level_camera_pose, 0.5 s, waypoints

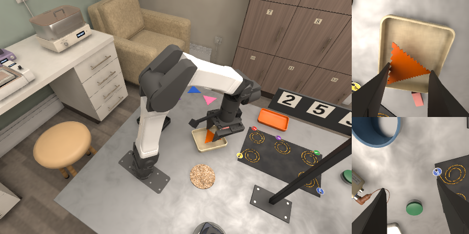R 514 513 131, -1 100 0, -84 -1 55, 75. L 137 592 406, 0 100 0, -25 0 97, 59. Camera 640, 0 77 64, 100 0 0
R629628283499600500416499555075 L534648351500600500475500597059

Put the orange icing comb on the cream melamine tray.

L535649351500600501475499597057
